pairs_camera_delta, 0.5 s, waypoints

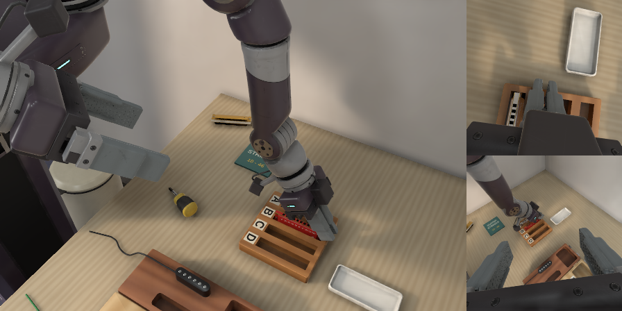R -101 -18 443, 74 25 63, 42 55 -72, 94. L 178 143 782, 49 79 37, -51 60 -61, 8. Base. Camera 696, -1 -71 -70

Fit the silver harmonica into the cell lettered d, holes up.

R: position x=+0 y=+0 z=+0 | L: position x=+0 y=+2 z=+2 rotation rx=+0.7 ry=-0.8 rz=+0.8 grip=+19 | base forward=+0 left=+0 turn_left=+0.0
